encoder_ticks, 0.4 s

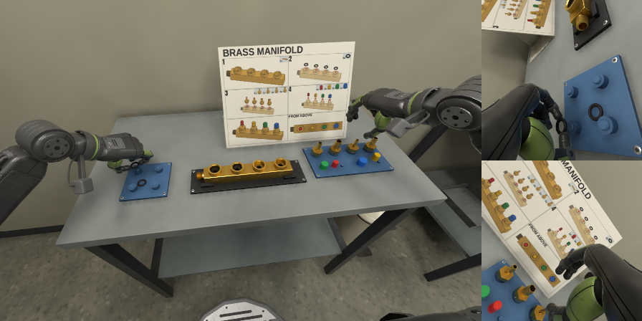R joints 21 75 -2 121 62 -65 15, 478 -372 1026, 32 -12 -94, 92 28 28, 44, tips 15 17 124, 24 76 125, 6 77 125, -10 41 66, -21 39 60. L joints 44 55 -36 109 69 -69 -31, 513 246 912, 31 17 -94, -47 88 1, 10, tips 17 -28 107, 18 -64 108, 6 -43 69, -10 -41 61, -21 -40 56. Torso joints 378. Base. Head -7 47. Camera 100 -10 1346, 67 -8 -74, -12 -99 0
2284,2900,2029,3430,2756,1304,2219,44,15,17,124,24,76,125,6,77,125,-10,41,66,-21,39,60,2552,2668,1635,3285,2831,1268,1701,10,17,-28,107,18,-64,108,6,-43,69,-10,-41,61,-21,-40,56,378,0,0,2048,1968,2586

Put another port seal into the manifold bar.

2284,2900,2029,3430,2756,1304,2219,45,15,17,124,24,76,125,6,77,125,-10,40,66,-21,39,60,2651,2578,1601,3330,2805,1167,1792,7,17,-30,106,18,-60,107,6,-43,69,-10,-41,61,-21,-40,56,378,0,0,2048,1968,2586
